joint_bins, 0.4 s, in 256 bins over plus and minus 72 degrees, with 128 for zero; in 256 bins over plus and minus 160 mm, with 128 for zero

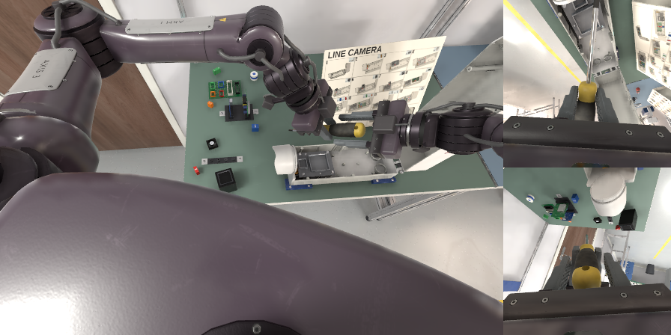R joints 56 66 -65 116 -46 17 32, 458 -83 1164, 13 80 -58, -93 -10 -34, 50. L joints 78 36 -84 110 -53 -7 64, 463 -55 1146, 17 -60 -78, 98 0 21, 27. Torso joints 913. Base. Head 20 66. Camera 113 19 1600, 38 14 -91, 34 -94 0

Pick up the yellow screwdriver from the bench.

128 128 128 128 128 128 128 0 128 128 128 128 128 128 128 41 128 128 128 128 128 128
